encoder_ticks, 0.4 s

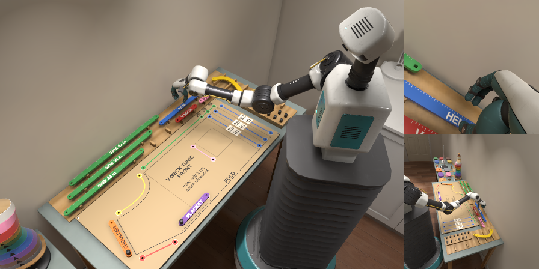R joints 40 8 57 -11 -62 29, 649 -357 80, 3 -1 -100, 87 -50 3, 33, tips 14 22 124, 24 71 125, 6 70 125, -10 40 66, -21 39 60. Torso joints 405. Base. Camera 338 890 1248, 10 -66 -75, -99 -16 0
2509,2142,2694,1920,1346,2375,33,14,22,124,24,71,125,6,70,125,-10,40,66,-21,39,60,405,0,0,2048

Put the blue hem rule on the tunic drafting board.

2508,2143,2695,1922,1346,2374,34,14,22,124,24,71,125,6,71,125,-10,40,65,-21,39,59,405,0,0,2048
